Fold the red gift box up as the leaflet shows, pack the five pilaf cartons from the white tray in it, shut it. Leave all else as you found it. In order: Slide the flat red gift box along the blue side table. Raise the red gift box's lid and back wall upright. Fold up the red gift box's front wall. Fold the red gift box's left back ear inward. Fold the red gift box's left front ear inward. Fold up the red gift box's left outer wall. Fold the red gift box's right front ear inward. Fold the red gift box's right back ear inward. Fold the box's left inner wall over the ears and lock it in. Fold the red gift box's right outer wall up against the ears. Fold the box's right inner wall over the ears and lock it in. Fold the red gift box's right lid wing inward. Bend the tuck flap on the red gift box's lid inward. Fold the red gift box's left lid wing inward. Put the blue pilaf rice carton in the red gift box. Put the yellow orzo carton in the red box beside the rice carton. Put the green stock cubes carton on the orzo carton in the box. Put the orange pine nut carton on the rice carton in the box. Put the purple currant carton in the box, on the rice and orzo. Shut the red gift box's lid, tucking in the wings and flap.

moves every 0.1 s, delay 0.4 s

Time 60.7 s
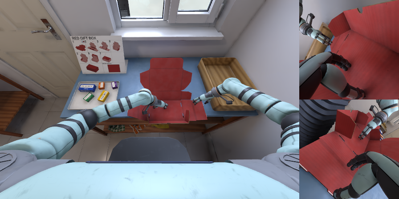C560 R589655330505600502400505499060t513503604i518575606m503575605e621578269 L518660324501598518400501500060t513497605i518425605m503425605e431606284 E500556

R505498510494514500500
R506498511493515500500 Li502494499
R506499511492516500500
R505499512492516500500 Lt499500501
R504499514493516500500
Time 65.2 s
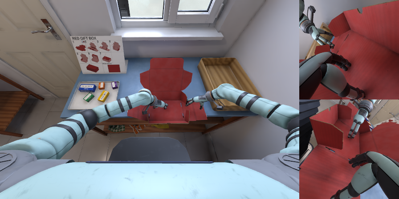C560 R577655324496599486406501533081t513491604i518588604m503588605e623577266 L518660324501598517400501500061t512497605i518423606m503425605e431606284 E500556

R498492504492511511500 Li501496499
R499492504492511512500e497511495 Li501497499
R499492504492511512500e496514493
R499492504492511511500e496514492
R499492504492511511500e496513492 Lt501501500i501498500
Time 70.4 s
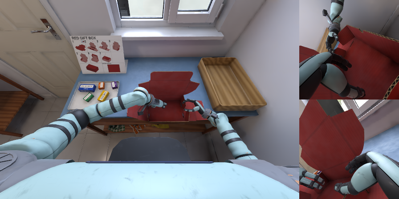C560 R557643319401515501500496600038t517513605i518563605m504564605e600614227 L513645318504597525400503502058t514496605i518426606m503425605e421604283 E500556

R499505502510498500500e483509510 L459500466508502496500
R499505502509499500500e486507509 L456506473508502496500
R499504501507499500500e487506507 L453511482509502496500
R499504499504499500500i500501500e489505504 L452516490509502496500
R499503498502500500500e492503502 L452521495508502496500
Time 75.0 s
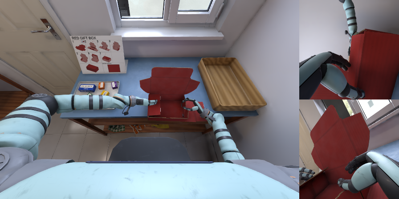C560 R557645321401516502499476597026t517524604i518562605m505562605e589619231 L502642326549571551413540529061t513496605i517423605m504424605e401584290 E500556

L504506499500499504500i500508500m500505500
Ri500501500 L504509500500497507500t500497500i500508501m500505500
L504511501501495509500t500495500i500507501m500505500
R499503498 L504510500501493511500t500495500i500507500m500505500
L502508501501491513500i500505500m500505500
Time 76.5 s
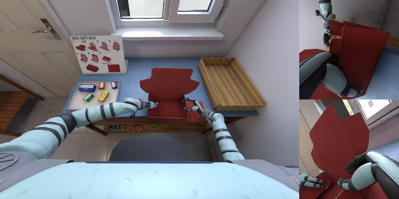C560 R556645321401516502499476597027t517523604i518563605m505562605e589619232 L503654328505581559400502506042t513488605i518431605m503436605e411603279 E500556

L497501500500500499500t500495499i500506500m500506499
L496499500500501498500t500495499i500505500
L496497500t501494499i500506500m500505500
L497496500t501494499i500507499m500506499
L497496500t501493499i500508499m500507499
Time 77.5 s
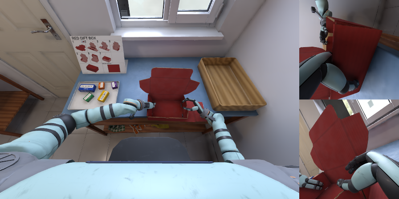C560 R556645321401516503499476597028t517522604i518563605m505562605e589619232 L500655328502581559400500504021t513475603i518440605m503443606e410604278 E500556

Lt501486495i499511497m500510496
Lt501485495i499512497
Lt501484494
Lt501483494i500513496m500511496
Lt502482494
L499498500t502481493i500514496
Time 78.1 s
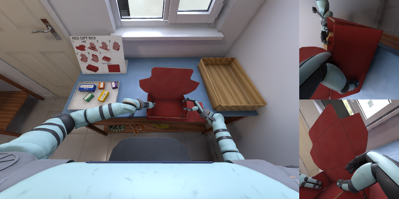C560 R556645321401516503499476597029t517521604i518563605m505562605e589619232 L499655328502581559400500504020t513475603i518442605m504444606e409603278 E500556

hold
Lt502479492i499515495m501512495
hold
Lt502477491i499516495
L499498499t502481493i500512496m500510496
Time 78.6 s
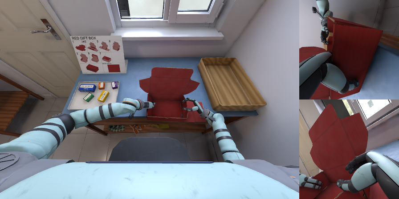C560 R556645321401516503499476597029t517521604i518563605m505562605e589619232 L499654328502581559400500504019t513475603i518442605m503444606e409603278 E500556

Lt501489497i500505499m500507498
L501500499t500494498i500502499m500505498
L503502499t500496499i500501500m500504499
L504504499t500496499i499500500m500503499
L504504499t500494498i500499500
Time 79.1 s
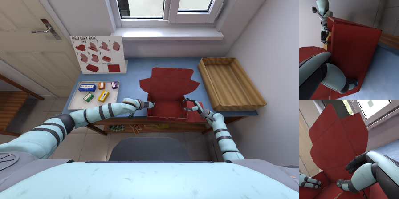C560 R557645321401516503499476597029t517521604i518563605m505562605e589619232 L499654328502581559400500504015t513473603i518445604m504447605e409603278 E500556

L504502499t501492498i500502500
Lm500501500
Lt502492499
Li500500499m500499500
Lt502493499
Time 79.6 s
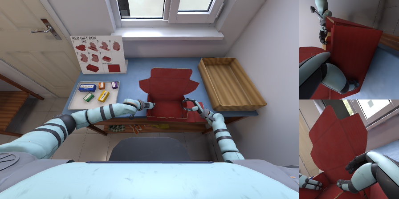C560 R557645321401516503499476597029t517521604i518563605m505562605e589619232 L500656328502581559400500504017t512476604i517446604m504448605e411604278 E500556

Lt503482494i500505498m500503499
Lt504474489i499512495m500509496
L502499499t504472488i499513495
L502497499t504471487i499515495m500511496
L502496499t504472488
L502495499i500512496
L501494499t505473488i500511496m501509497
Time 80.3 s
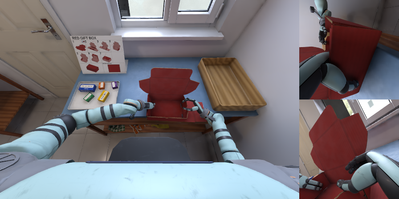C560 R557645321401516503499476597029t517521604i518563605m505562605e590619232 L500657328502581559400500504015t512476604i518448603m503449604e411604278 E500556

L501494499t504473488i500510496m501508497
L501495499m501509496
L500495499
hold
L500497499t503478490i500509496m501509496
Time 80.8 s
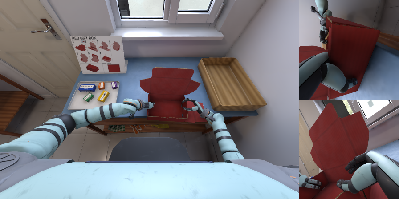C560 R557645321401516503499476597030t516520604i518563605m505562605e589619231 L499655328502581559400499503004t512471603i517454602m503454604e410603278 E500556

Lt503483493i500505498m501507497
hold
hold
Lt502483493
hold
Lt502485494i501505498
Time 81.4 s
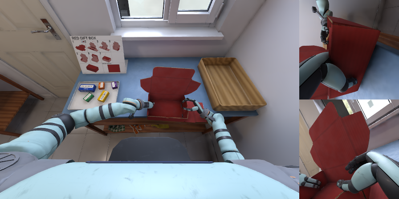C560 R557645321401516503499476597030t516520604i518563605m505562605e589619231 L499654328502581559400499503004t512470603i517454603m503453605e410603278 E500556

Lt501489496i501502499m500506497
Lt501491498i501500500m500505498
L499502499t501493498i500499500m500504498
L499505500t501494498
L500507500t500495498i500499500m500503498
L500507499t500496499
L500506499t500496499
L500506500
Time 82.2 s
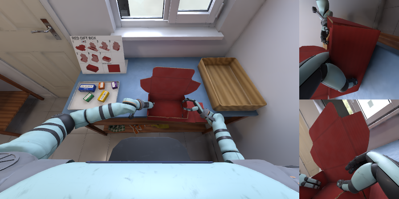C560 R557645321401516503499476597030t516520604i518563605m505562605e589619231 L499655328502581559400500504006t512471604i518452603m504453605e409603278 E500556

L500507500t502493498i500501500m500503499
L499509500t503492498
L499510500m500502500
L499511500
L499511501
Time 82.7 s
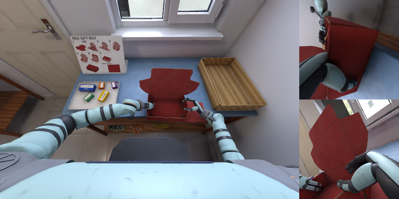C560 R557645321401516503499476597029t516521604i518563605m504562605e589619232 L499657329502581558400500504007t511472604i518451603m503454604e410604278 E500556

L499512501
hold
hold
hold
Rt497495500m499501500 Lt503494498
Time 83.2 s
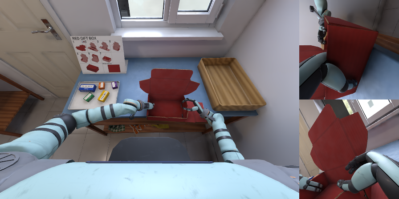C560 R557645321401516503499476597029t516521604i518563605m504562605e589619232 L500658329502582557400500504007t510473604i518452603m503454604e411604279 E500556

Rt497491500i500504500m499504500 Lt501498500m500501500
R499501500t497486500i500509500m499510500 Lt500501500i500499500m500499500
Rt497482500i500512500m499513500 Lt500501500i500498500m500498500
Rt496483500m499512500 Lt500501500i500497500m500497500
Rt495485499m499509500 Lt501501499i500497500m500496500
Rt495487499i500502500 Lt501505500i500493501m500491500
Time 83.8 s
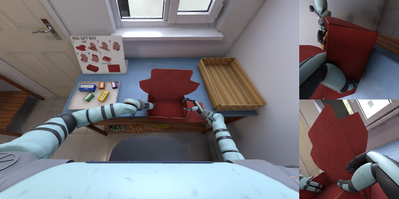C560 R557645321401516503499476597031t516520604i518564605m504563605e589619232 L500659328502583556400500504009t509475604i518452603m503455604e411603279 E500556

Rt494488498m500503500 Lt503512500i500486502m500487501
Rt494491498 Lt504520500i500481502m500482501
Rt498499500i500499500 Lt504525499i500479501m500481501
Rt501509501i500496500m500497500 Lt503522498i500486500m500484500
Rt502510501 Lt500507500
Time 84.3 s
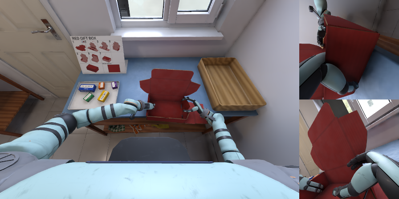C560 R556645321401516502499477597062t514502605i518575605m503578605e589619232 L500659328502583556400500504019t510479604i518447604m503448604e411604279 E500556

Lt499497501i500498500
Rt501506500m499497500
R499498500t501502500i500501500
R498493500i500502500 Lt500498500
R498488500500500499500t500498500
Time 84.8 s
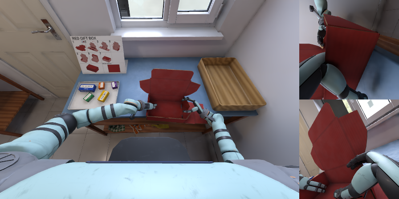C560 R556646321401515503499476597058t512505604i518572605m504577605e589620232 L500659328502583556400500504067t514504604i518424605m503425605e411604279 E500556

R499483500501499498500t500496500i500503500m500500501 L496504502t500499500
R500482499503499497500t500496500m500501500 L496497501t500497500i500501500m500501500
R504485497506499494500m500501500 L497485499t500492500i500505500m500503500
R508489494509498490500t500498500 L498471494t500490500i500506500
R510492491512497488500 L499461486t500501500i500499500m500499500
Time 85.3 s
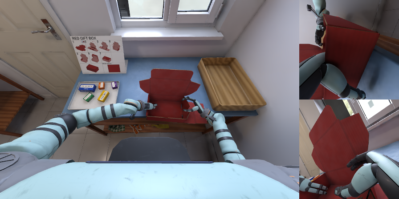C560 R556642321401516502498476597055t513507604i518573605m503575605e589619231 L500659328502583556400500504062t513498605i518424606m503424605e411604279 E500556

R511493490513497488500 L500460483
R512494491512497487500 L503467486499500500500
R513496493512497486500 L507477491496500500500
R514498494512496487500 L510487496494500500500
R515499495512496487500 L512494500493501500500
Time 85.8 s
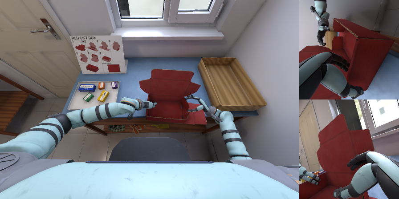C560 R560637317405532503490462592060t513503604i518575605m503576605e594617226 L499646324502581558400500504054t513493605i518427606m503426605e407602277 E500556

R515500495512497487500 L513496501493501500500
R514500494512497487500 L513496501493500500500
R513500493513497487500 L513496500493500500500
R511501493513497487500 L513497500493501500500
R508503491512497487500 L513499501492501501500
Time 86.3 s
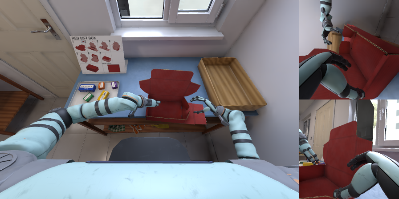C560 R568636314416554507472447580060t513503604i518575605m503576605e598615224 L504637321502586551400500504060t513497605i518424606m503425605e409599282 E500556

R506505489512497487500 L513500502492500501500
R505505488512497487500 L513501502493500500500
R504505488512497486500 L512501501493500500500
R504505488512497486500 L512502502493500500500
R504505488512497487500 L512502502493501500500
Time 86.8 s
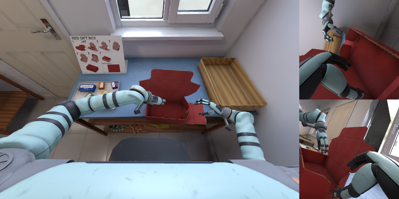C560 R575639311431571518454439564060t513503604i518575605m503576605e599614222 L512637322501593538400499505060t513497605i518424606m503425605e416596290 E500556

R504504488512497487500 L512502502493501500500
R503504487512497487500 L512501502494500500500
R503504487512497487500 L509501501495500500500
R503504488512497487500 L506500500496500500500
R503504488512497487500
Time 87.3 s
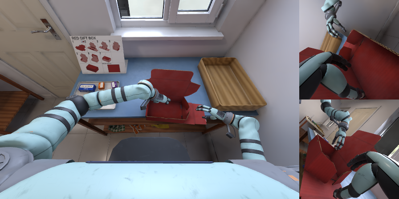C560 R579642305450580532435440547060t513503604i518575605m503576605e596614215 L519639323501597524400500506060t513497605i518424606m503425605e425594294 E500556

R502505488512497487500
R500506490512497487500
R499508491512497487500
R497508491512497486500
R497508490512497486500
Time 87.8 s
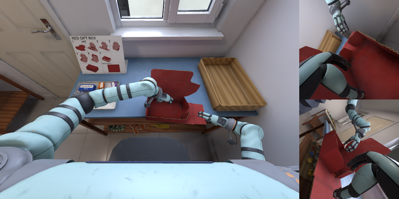C560 R581645299468581549419450530060t513503604i518575605m503576605e590615207 L523639323501598517400500506060t513497605i518424606m503425605e430592297 E500556

R498508491512497487500e487499489
R497508491512497487500e495495485
R497508491512497487500e494495485
R497508490512497487500e492495486
R497508490512497487500e491495487
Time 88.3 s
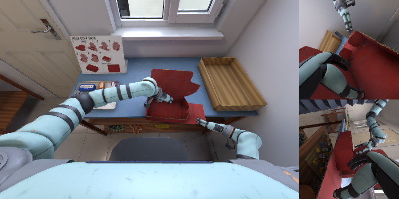C560 R581650295485574566407467515060t513503604i518575605m503576605e580616201 L523639323501598517400500506060t513497605i518424606m503425605e430592297 E500556

R497507491511497488500e492495488
R497505493508498490500e495496491
R498502495506499494500e497497494
R499500497503499497500
hold
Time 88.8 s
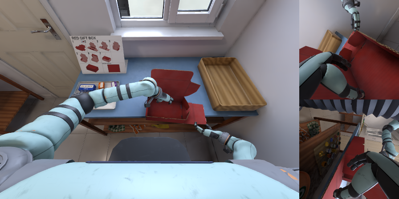C560 R581655291497559581401489504060t513503604i518575605m503576605e575613194 L523639323501598517400500506060t513497605i518424606m503425605e430592297 E500556

hold
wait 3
R499498499 L499498499
hold
hold
R499497505497501501500 L498507499500501500500
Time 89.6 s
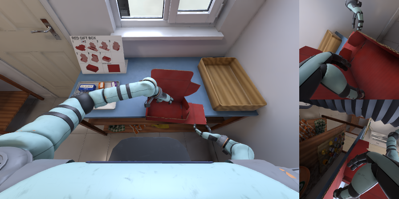C560 R580656289500553585400497502060t513503604i518575605m503576605e574612191 L523639323501598517400500506060t513497605i518424606m503425605e430592297 E500556

R500496513494502501500 L497518500
R500495522490504502500 L496530501500502500500
R500494529486505503500 L496538501
R501493533484506503500 L498536500
R501494534483506503500e526506537 L499528500
R501495535483506504500e524505542 L499518499501501499500
R499496534483506504500e522503544 L498510499
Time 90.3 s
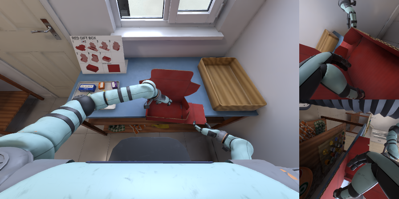C560 R580656295502561579400495506060t513503604i518575605m503576605e578613195 L522647324501599517400500508060t513497605i518424606m503425605e431595295 E500556

R493497531484505503500e517502542 L498509499500500501500
R486497529486505503500e510502538 L498509500
R476497521490504502500e499504528
R468498513495502501500
R465498507498501501500 Lt502500500i503498500
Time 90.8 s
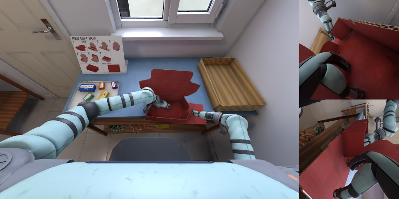C560 R581654314504583556402493518060t513503604i518575605m503576605e592616216 L522660324503598518400502509059t512497605i517425605m503425605e434600291 E500556

R469498503
R483498501
R499499500
R513499498 Lt502500500i503498500
R523499496e509496496
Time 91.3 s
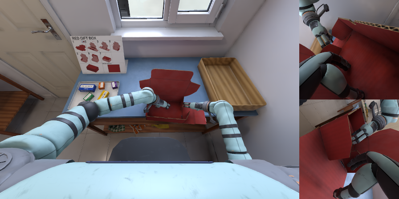C560 R568654323504591542403493525060t513503604i518575605m503576605e591618230 L522660324503598517400502509060t512497604i516425605m503425605e434600291 E500556

R529499493e511494493 Li503498501
R532499488e514492488 Lt502500501
R525499477e511492478 Li503498501
R514499469e505494469
R496499470e496497470
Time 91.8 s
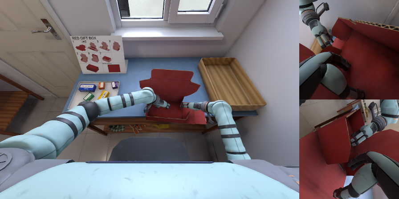C560 R569654322504591542403493525060t513503604i518575605m503576605e592618229 L522660324503598517400501509060t512497604i517425605m503425605e434600291 E500556

R479499476e488501475 Lt502500500
R467499488e482505487 Li504497500
R462499498e480508498
R468499502 Li504497500
R479499502 Lt502501500
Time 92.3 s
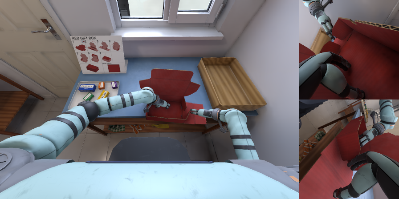C560 R578654310504591542403493525060t513503604i518575605m503576605e595615216 L522659324503598517400502508060t512497605i517425606m503425605e434600292 E500556

R497499501
R512499499i500501500 Li503497500
R520500497501499500500
R523500495503499499500e507495491
R523500492508498498500e501495484
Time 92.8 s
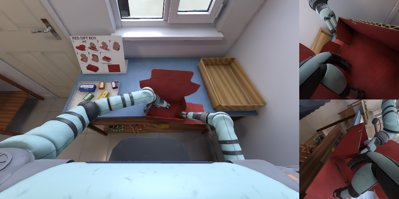C560 R562654307504591542404493525060t513503604i518575605m503576605e587618213 L522660324503598517400502508059t513497605i518425605m503425605e434600291 E500556

R521500490512496497500e497494479
R517501486515495496500 Li503496500
R513502482517495496500
R508503479517496496500
R505504478517495496500
